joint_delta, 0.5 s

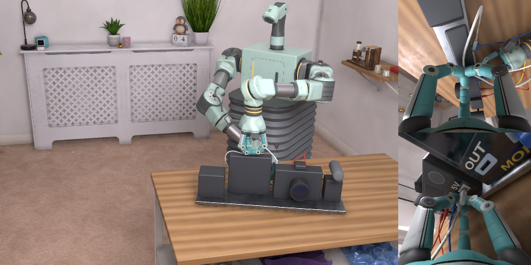R joints 74 -11 -125 78 -19 -57 -34, 521 297 43, 60 79 -12, -8 -8 -99, 3, tips 0 -19 145, 4 2 146, -5 1 146. L joints 97 28 -90 63 -126 117 -139, 622 224 172, 0 0 -100, -71 -71 0, 0, tips 0 8 133, 6 -4 133, -7 -4 133. Torso joints 249. Base. Camera 1995 965 854, -76 -54 -36, -58 81 2

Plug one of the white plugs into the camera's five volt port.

R486512525490478528476546t500532478i460478452m541478452 L497501501502499497502512t500484486i480513479m522512478 B500500500
